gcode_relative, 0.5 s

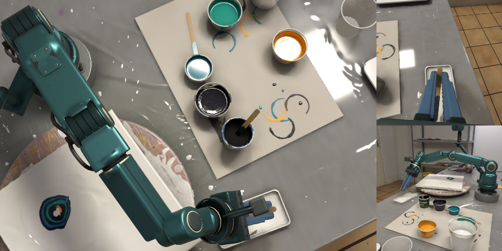R 495 -139 77, 57 33 -76, 50 -87 0, 9. Camera 370 -212 873, -8 22 -97, 94 34 0

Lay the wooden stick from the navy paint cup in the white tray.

G91 G1 X10.6 Y4.4 Z-40.1 A2.0 B-3.3 C-0.4 S6.7
